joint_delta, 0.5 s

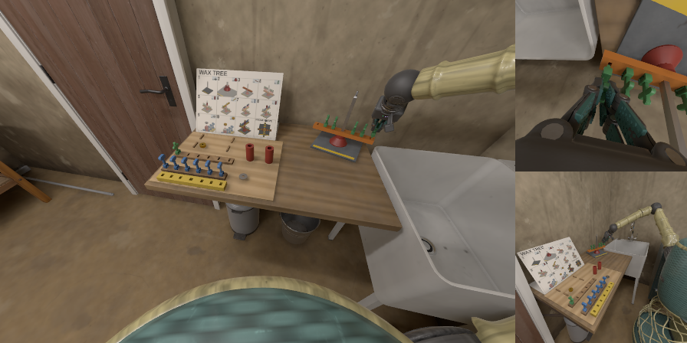R joints 165 47 7 115 -99 -53 86, 731 -522 140, 52 -38 -77, 59 81 0, 7. Torso joints 464. Base. Camera 133 -5 477, 72 -4 -69, -6 -100 0

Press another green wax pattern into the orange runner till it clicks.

R494496503496503499506493
